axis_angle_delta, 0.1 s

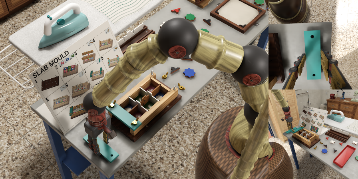R 477 343 875, 0 0 -100, -1 100 0, 45. Base. Camera -155 816 2207, 43 -45 -78, -73 -69 0

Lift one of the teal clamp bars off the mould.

position: -0.1 0.0 -1.4; rotation: 0.63 -0.78 -0.01 0.4; gripper: 3.6
base: 0.0 0.0 0.0
